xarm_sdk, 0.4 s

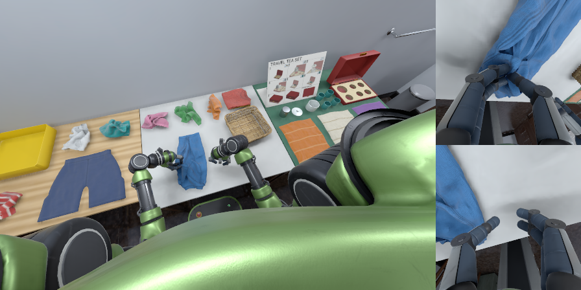R 354 -102 874, 0 0 -100, -26 -96 0, 29, tips 0 -23 145, 12 22 147, -12 22 146. L 405 115 869, 1 -34 -94, 39 -86 32, 0, tips 0 6 146, 12 -6 147, -12 -6 147. Base. Camera 91 -17 1658, 42 -12 -90, -27 -96 0
right.set_servo_cartesian([354.0, -102.0, 874.0, 179.8, 0.0, -15.3])
right.set_gripper_position(192)
right.move_thumb(0.0, -23.4, 145.2)
right.move_index(11.5, 22.0, 146.8)
right.move_middle(-11.5, 22.4, 146.5)
left.set_servo_cartesian([404.8, 114.5, 868.6, 161.5, 7.4, 21.9])
left.set_gripper_position(0)
left.move_thumb(0.0, 6.3, 145.9)
left.move_index(11.5, -5.9, 147.2)
left.move_middle(-11.5, -5.9, 146.8)
base.move(0.0, 0.0, 0.0)

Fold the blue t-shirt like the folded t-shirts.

right.set_servo_cartesian([354.0, -102.0, 873.9, 179.7, 0.0, -15.3])
right.set_gripper_position(193)
right.move_thumb(0.0, -23.5, 145.1)
right.move_index(11.5, 21.9, 146.8)
right.move_middle(-11.5, 22.5, 146.4)
left.set_servo_cartesian([405.5, 146.2, 873.1, 149.8, 7.6, 12.4])
left.move_thumb(0.0, -23.6, 126.6)
left.move_index(11.5, 17.0, 134.6)
left.move_middle(-11.5, 16.1, 134.5)
